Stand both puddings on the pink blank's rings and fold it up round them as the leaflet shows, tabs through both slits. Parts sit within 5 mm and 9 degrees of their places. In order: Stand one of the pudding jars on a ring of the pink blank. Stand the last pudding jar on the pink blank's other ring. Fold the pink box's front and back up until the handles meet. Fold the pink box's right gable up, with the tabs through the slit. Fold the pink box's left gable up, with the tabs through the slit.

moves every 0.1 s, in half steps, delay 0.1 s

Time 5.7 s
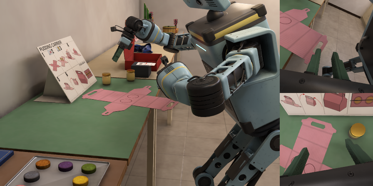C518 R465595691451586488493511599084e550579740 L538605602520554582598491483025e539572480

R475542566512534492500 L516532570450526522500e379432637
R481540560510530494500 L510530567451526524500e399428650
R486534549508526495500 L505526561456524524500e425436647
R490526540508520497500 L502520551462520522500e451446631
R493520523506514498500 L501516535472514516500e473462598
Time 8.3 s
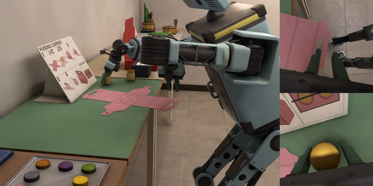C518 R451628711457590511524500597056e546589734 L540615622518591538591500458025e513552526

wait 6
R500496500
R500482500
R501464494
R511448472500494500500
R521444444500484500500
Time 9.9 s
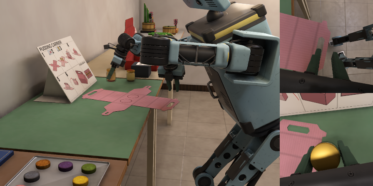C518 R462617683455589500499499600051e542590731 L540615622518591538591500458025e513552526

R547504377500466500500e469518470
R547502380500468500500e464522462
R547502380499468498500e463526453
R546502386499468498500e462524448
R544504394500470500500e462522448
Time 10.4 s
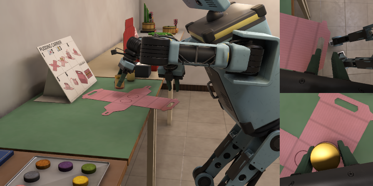C518 R474618651458590486468500595051e533596720 L540614622517591538591500458025e513552526

R531504423500478500500
R520498449498486501500
R509498477
hold
hold
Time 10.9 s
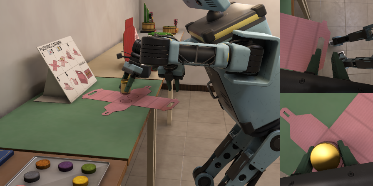C518 R481618635460589480455500589051e528599714 L540614622518591538591500458025e513552526

R499510503
R499522503
R501530502
R501528502
R501526502
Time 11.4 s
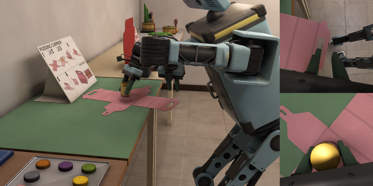C518 R481622636460589480455500589051e530600714 L540615622518591538591500458025e513552526

R498520501500500500515
R498510501
R501504502
hold
hold
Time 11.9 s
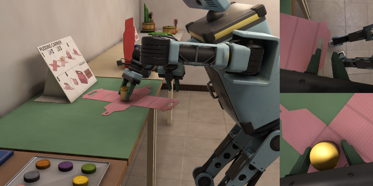C518 R481627636460589480455500589066e532602715 L540615622518591538591500458025e513552526

hold
R500498500
R503484501
R507466503
R510438505
R514414510500502500518
R517410530502506499500
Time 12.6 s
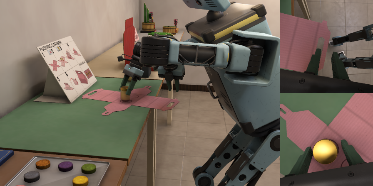C518 R482619637460589480455500589066e530599715 L540615622518591538591500458025e513552526

R517422553502514499500e500442538
R514456586499524498500e534440568
R511488614501534497500e565454584 L501500502
R511506626501538497500
R511506626499540498500
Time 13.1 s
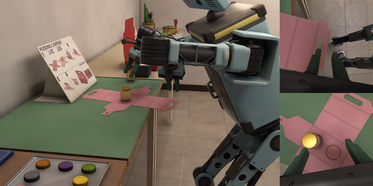C518 R486604658457590489475500597084e540584732 L541614622518591538591500458025e513552526

R511506626501540497500
R510504624502538499500
R512504623502538499500
R513506625501540497500
R512506627501540497500
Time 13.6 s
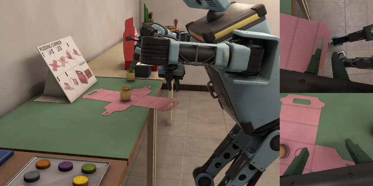C518 R489605692458590504512501599084e566568747 L541615622518591538591500458025e513552526

R513504625501538497500
R513504620502536499500
R511504607500532500500
R508502580500526500500
R505502549502516499500
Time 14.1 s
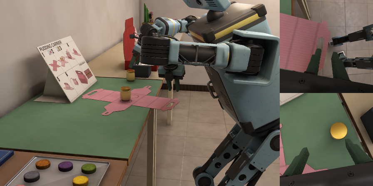C518 R493606724462591518544501590084e582549749 L541614622518591538591500458025e513552526

R502502522
R502502506500502500500
R500500500
hold
hold
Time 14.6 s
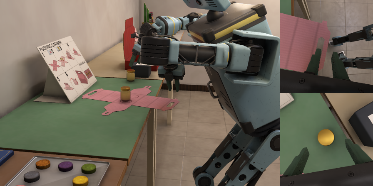C518 R493607728464591520548500588084e583548749 L541615622518591538591500458025e513552526

hold
R497512502
R492526505
R485548510
R477562512
R474568514
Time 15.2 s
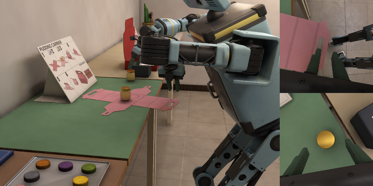C518 R491612729464591520548500588084e581551750 L541614622518591538591500458025e513552526

R474564514
R481550512
R488532508
R495516503
hold
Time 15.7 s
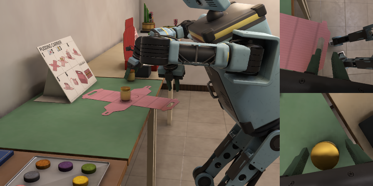C518 R485627733464591520548500588084e575559750 L541614622518591538591500458025e513552526

hold
hold
R498500501500500500460
R498500501500500500460
R500500500500500500465
hold
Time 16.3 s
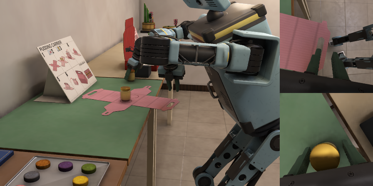C518 R485628733464591520548500588055e575560750 L541615622518591538591500458025e513552526

hold
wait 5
R500490500
R500476500
R500454488500496500500
R500432467500488500500
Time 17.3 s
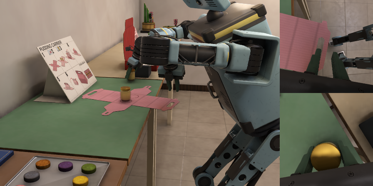C518 R485626733464591520548500588050e576559750 L540615622518591538591500458025e513552526

R502440437500478500500
R506472401500464500500
R505498378500456500500
R505502371500454500500
R505504371499454498500
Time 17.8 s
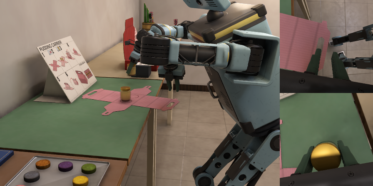C518 R486615713460591510525500597050e573562749 L541615622518591538591500458025e513552526

R506504373497454499500e445562481
R507504374498454501500e437558472
R507502374500454500500
R509504376500456500500
R507504381498458501500
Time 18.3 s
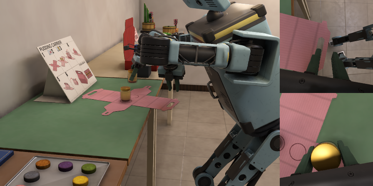C518 R488616675460591491477500597050e552583740 L541614622518591538591500458025e513552526

R507502403497464499500
R506502435499476498500
R503500465500488500500
R501500487
R499498498500498500500
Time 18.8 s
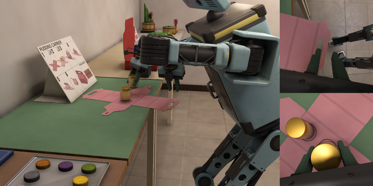C518 R490617655463591482455500589050e543590732 L540614622518591538591500458025e513552526

hold
hold
R500506500 L500512500
R501516497 L501528502
R500526496 L501550502
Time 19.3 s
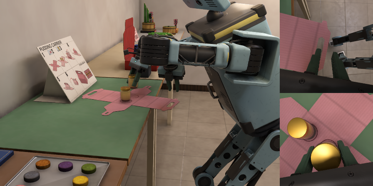C518 R489618655463591481455500589050e543591732 L541616622518591538591500458025e513554527

R500532496 L501564502
R500532496 L502556503
R499524498 L501536502
R500518500 L500518500
R500514500500500500516
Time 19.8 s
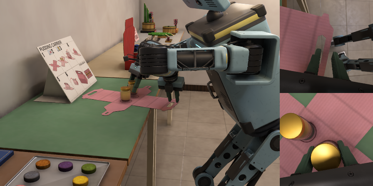C518 R489625654463591481455500589050e544594731 L541629622518591538591500458025e512561528

R500508500
hold
hold
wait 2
R501498502
R504484502
